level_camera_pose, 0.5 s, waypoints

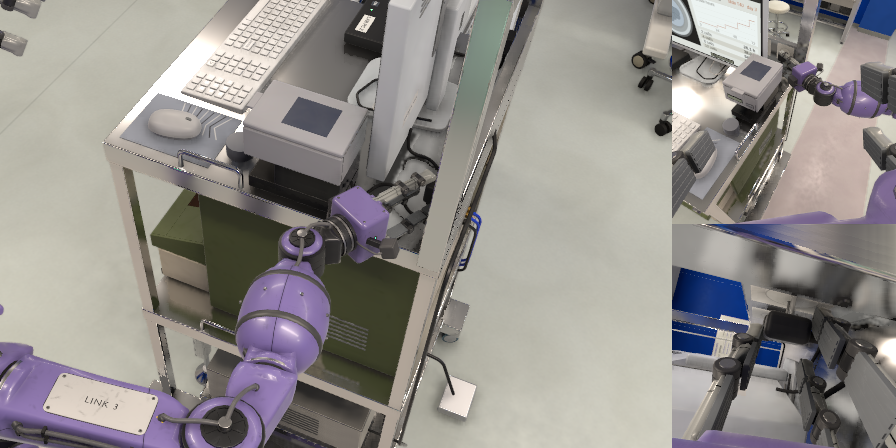R 198 946 868, 78 5 62, -2 100 -6, 40. L -350 629 867, 89 46 0, 15 -28 -95, 128. Camera 1079, 5 77 64, 100 -6 0
R549737467578505562498600494040 L412657467589546500515472405128

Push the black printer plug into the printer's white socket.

R551737467579506561498600494030 L413657467
